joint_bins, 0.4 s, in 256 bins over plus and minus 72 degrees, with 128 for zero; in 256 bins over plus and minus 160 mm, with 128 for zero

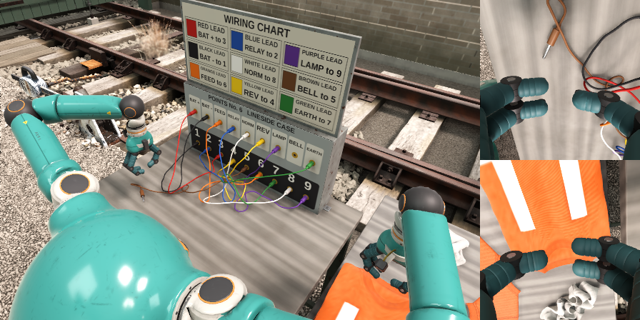R joints 104 112 -67 108 110 -98 -56, 394 -449 1034, -1 0 -100, 18 98 0, 21, tips 0 -20 129, 12 18 131, -12 19 130. L joints 109 110 -73 132 -68 88 42, 345 333 984, -1 -2 -100, 100 -10 -1, 21, tips 0 20 130, 12 -18 131, -12 -19 131. Torso joints 414. Base. Camera -148 -446 1705, 63 48 -62, 61 -79 1

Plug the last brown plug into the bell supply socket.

128 128 128 128 128 128 128 43 128 128 128 128 128 128 128 128 128 110 134 117 135 109 108 87 43 128 128 128 128 128 128 128 128 128 128 128 128 128
